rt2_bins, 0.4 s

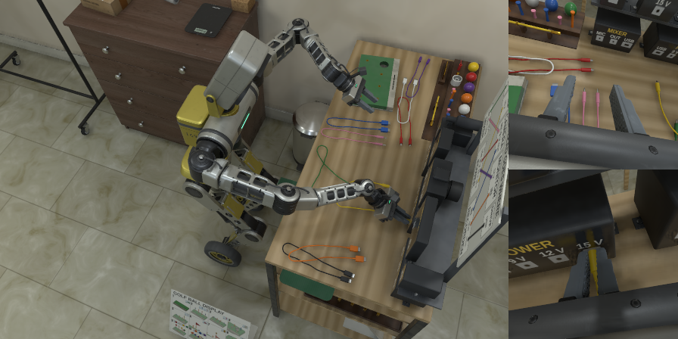R 740 -66 865, 82 -2 -57, -2 -100 0, 10. L 513 293 1004, 82 -1 -58, -2 -100 -1, 45. Base. Camera 581 -848 2292, -26 47 -84, 93 37 -7

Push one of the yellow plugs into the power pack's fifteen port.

0 128 128 128 128 128 128 196 135 114 122 128 128 128 82 128 128 128
